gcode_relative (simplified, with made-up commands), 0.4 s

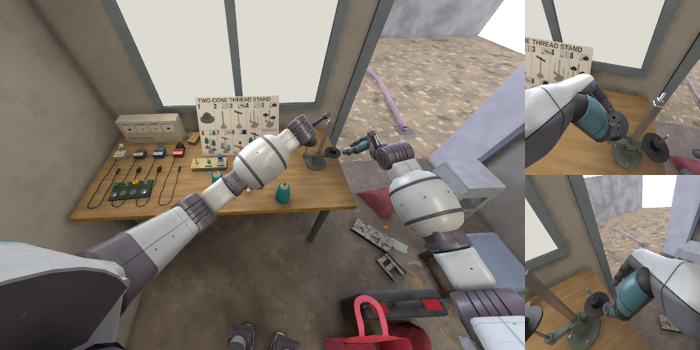R 829 -255 150, 37 56 -74, 84 -55 0, 27, tips 21 26 153, 22 91 155, 9 55 93. L 827 -55 187, 37 -48 -80, -78 -62 1, 12, tips 22 -35 153, 23 -80 155, 9 -56 79. Base. Camera 117 15 752, 61 13 -78, 20 -98 0

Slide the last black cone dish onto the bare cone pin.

T1 G91 G1 X0.0 Y0.0 Z0.0 A0.0 B0.0 C0.0 S26.4
T2 G91 G1 X0.3 Y0.0 Z-5.2 A0.0 B0.0 C0.0 S0.0
